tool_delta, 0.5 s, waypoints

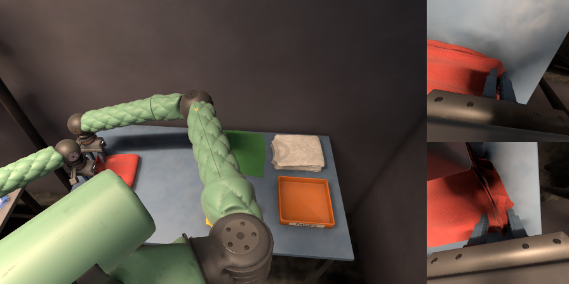R -519 1079 783, 10 99 -13, -99 11 8, 37. L -519 1073 672, 10 99 1, -99 10 9, 8. Base. Camera 1097, -1 77 63, 100 1 0

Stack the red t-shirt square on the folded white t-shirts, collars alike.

R500494504500500500485 L500501501500500500499 B500500500
